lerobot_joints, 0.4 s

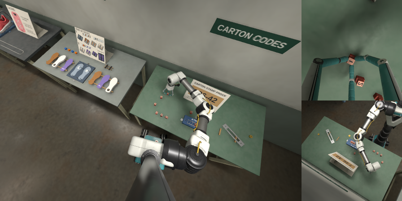R joints 66 21 -75 66 -114 85 52, 600 -44 27, 0 0 -100, -99 15 0, 20, tips 0 -17 198, 15 8 199, -14 7 199. Torso joints 420. Base. Camera 42 8 1121, 37 10 -93, 24 -97 0
{"j1.pos": 65.7, "j2.pos": 20.9, "j3.pos": -75.2, "j4.pos": 66.3, "j5.pos": -113.7, "j6.pos": 85.2, "j7.pos": 51.9, "grip.pos": 12, "thumb_x.pos": 0.0, "thumb_y.pos": -17.3, "thumb_z.pos": 198.4, "index_x.pos": 15.0, "index_y.pos": 7.9, "index_z.pos": 198.9, "middle_x.pos": -13.6, "middle_y.pos": 7.3, "middle_z.pos": 199.1, "t1.pos": 420.5, "forward.pos": 0.0, "left.pos": 0.0, "turn_left.pos": 0.0}

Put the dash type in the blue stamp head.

{"j1.pos": 66.7, "j2.pos": 21.9, "j3.pos": -74.9, "j4.pos": 68.1, "j5.pos": -112.9, "j6.pos": 86.6, "j7.pos": 52.0, "grip.pos": 3, "thumb_x.pos": 0.0, "thumb_y.pos": -9.1, "thumb_z.pos": 196.3, "index_x.pos": 2.4, "index_y.pos": 1.3, "index_z.pos": 194.3, "middle_x.pos": -1.6, "middle_y.pos": 1.3, "middle_z.pos": 194.1, "t1.pos": 420.5, "forward.pos": 0.0, "left.pos": 0.1, "turn_left.pos": 0.0}
